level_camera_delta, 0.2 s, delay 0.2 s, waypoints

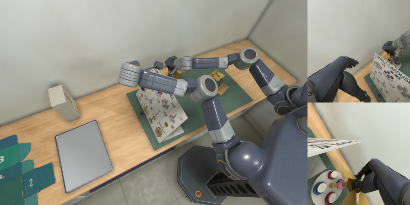R 147 769 721, 20 94 29, -68 -8 73, 0, tips 13 39 123, 16 52 126, 6 45 63, -10 43 56, -22 41 51. L -44 563 470, 17 97 15, 28 10 -96, 96, tips 15 12 123, 21 -106 124, 4 -106 125, -13 -107 122, -28 -104 102. Base. Camera 981, 3 86 51, 100 -4 0

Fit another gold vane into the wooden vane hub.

R504499497499477500500t508511497i502486495m500500500r500499500l500500500 L499500501499500500500 B500500500
